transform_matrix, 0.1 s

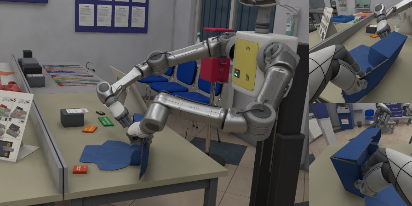R 609 -119 98, -61 6 -79, 8 100 1, 0, tips 17 41 133, 18 59 134, 7 49 68, -11 47 60. L 639 216 142, -37 -43 -83, -71 70 -4, 0, tips 16 -36 134, 19 -53 134, 7 -47 79, -11 -43 71. Base. Camera 984 1581 667, -26 -93 -25, -97 25 5
right matrix: -0.792 0.075 -0.606 0.609 0.052 0.997 0.056 -0.119 0.608 0.013 -0.794 0.098; gripper: 0.000; thumb: 0.017 0.041 0.133; index: 0.018 0.059 0.134; middle: 0.007 0.049 0.068; ring: -0.011 0.047 0.060
left matrix: -0.596 -0.714 -0.368 0.639 -0.574 0.699 -0.427 0.216 0.562 -0.043 -0.826 0.142; gripper: 0.000; thumb: 0.016 -0.036 0.134; index: 0.019 -0.053 0.134; middle: 0.007 -0.047 0.079; ring: -0.011 -0.043 0.071
base: 0.000 0.000 0.000

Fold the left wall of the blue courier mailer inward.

right matrix: -0.793 0.071 -0.606 0.609 0.048 0.997 0.053 -0.120 0.608 0.013 -0.794 0.097; thumb: 0.022 0.078 0.112; index: 0.025 0.024 0.113
left matrix: -0.674 -0.596 -0.437 0.656 -0.476 0.802 -0.360 0.195 0.566 -0.035 -0.824 0.144; thumb: 0.018 -0.056 0.127; index: 0.022 -0.038 0.127; middle: 0.007 -0.047 0.076; ring: -0.011 -0.043 0.068
